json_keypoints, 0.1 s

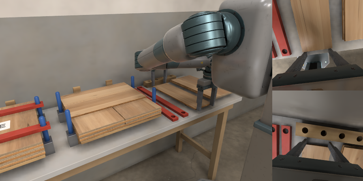R 731 -103 25, 0 0 -100, 2 -100 0, 95. L 307 -112 25, 0 0 -100, 2 -100 0, 96. Base. Camera -312 680 524, 80 -45 -39, -50 -87 -2
{"right": {"points": [730.4, -103.6, 145.3, 729.7, -45.5, 25.4, 732.1, -161.0, 25.1]}, "left": {"points": [307.6, -112.0, 144.7, 308.3, -170.1, 24.7, 305.9, -53.8, 24.8]}, "base": [0.0, 0.0, 0.000]}

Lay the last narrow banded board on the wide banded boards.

{"right": {"points": [718.4, -103.2, 145.0, 716.8, -45.2, 25.2, 719.3, -160.6, 24.8]}, "left": {"points": [319.7, -111.6, 144.9, 321.2, -169.7, 24.9, 318.5, -53.4, 24.9]}}
